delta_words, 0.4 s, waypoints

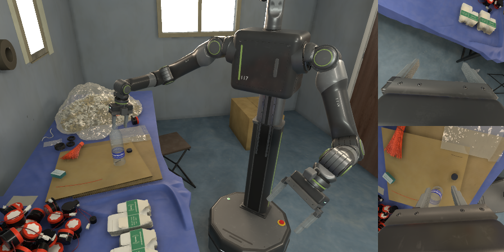R -360 602 1179, -18 98 -5, 78 17 60, 51. L 285 581 563, -61 78 -15, -42 -16 89, 110. Camera 786, 0 46 89, 100 0 0

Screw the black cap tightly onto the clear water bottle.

R right 14 down 50 away 5 tipnear 1 cw 31 tipright 9 open 1 L right 0 tipaway 0
